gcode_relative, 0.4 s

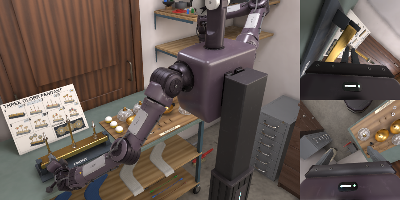R 424 -368 365, -7 -3 -100, 48 88 -6, 110. L 493 626 95, 100 1 0, 0 52 85, 8. Base. Camera -572 752 933, 72 -50 -49, -59 -81 -4

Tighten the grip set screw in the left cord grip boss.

T2 G91 G1 X0.1 Y0.1 Z0.6 A18.5 B0.0 C0.0 S0.0
